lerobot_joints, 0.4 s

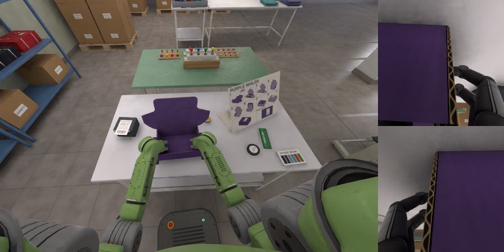R joints -13 -34 65 63 15 -77 -54, 526 -120 16, 50 1 -87, -1 100 1, 6, tips 19 -11 129, 18 11 129, -18 10 128, -18 -11 129. L joints -13 -30 56 74 17 -83 -52, 524 122 27, 49 0 -87, -1 100 0, 10, tips 19 13 126, 18 -12 127, -18 -12 126, -18 12 126. Torso joints 708. Base. Head -7 53. Camera 104 -9 766, 60 -7 -80, -12 -99 0
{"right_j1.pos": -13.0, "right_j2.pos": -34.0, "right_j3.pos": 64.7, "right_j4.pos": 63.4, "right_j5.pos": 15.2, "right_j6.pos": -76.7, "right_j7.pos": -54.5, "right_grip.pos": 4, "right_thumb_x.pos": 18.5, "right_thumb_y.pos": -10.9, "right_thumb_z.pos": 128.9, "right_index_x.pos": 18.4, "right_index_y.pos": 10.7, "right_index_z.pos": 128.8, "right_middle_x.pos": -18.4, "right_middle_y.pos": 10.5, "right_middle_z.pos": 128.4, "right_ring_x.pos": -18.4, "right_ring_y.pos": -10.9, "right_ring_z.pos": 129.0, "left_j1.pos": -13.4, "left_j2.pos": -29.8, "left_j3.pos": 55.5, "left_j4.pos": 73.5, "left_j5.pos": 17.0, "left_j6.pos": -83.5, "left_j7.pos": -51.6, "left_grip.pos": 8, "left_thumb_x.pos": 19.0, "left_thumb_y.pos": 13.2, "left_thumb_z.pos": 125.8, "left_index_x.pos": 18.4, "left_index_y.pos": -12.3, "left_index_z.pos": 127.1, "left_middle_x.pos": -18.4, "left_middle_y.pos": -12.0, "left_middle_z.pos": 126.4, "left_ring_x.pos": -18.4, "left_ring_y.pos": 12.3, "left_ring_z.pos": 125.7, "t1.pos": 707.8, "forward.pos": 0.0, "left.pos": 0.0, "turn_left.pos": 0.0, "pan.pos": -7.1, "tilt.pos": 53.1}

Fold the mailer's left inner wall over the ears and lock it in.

{"right_j1.pos": -13.2, "right_j2.pos": -34.3, "right_j3.pos": 63.4, "right_j4.pos": 63.7, "right_j5.pos": 13.4, "right_j6.pos": -74.2, "right_j7.pos": -54.7, "right_grip.pos": 0, "right_thumb_x.pos": 18.5, "right_thumb_y.pos": -8.9, "right_thumb_z.pos": 128.7, "right_index_x.pos": 18.4, "right_index_y.pos": 4.8, "right_index_z.pos": 126.1, "right_middle_x.pos": -18.4, "right_middle_y.pos": 5.9, "right_middle_z.pos": 126.1, "right_ring_x.pos": -18.4, "right_ring_y.pos": -4.9, "right_ring_z.pos": 126.0, "left_j1.pos": -13.1, "left_j2.pos": -28.9, "left_j3.pos": 53.2, "left_j4.pos": 72.2, "left_j5.pos": 15.9, "left_j6.pos": -79.8, "left_j7.pos": -53.1, "left_grip.pos": 10, "left_thumb_x.pos": 18.4, "left_thumb_y.pos": 16.8, "left_thumb_z.pos": 127.6, "left_index_x.pos": 18.4, "left_index_y.pos": -13.5, "left_index_z.pos": 126.5, "left_middle_x.pos": -18.4, "left_middle_y.pos": -12.3, "left_middle_z.pos": 125.7, "left_ring_x.pos": -18.4, "left_ring_y.pos": 11.6, "left_ring_z.pos": 125.9, "t1.pos": 707.2, "forward.pos": -0.1, "left.pos": 0.0, "turn_left.pos": 0.0, "pan.pos": -7.1, "tilt.pos": 53.1}
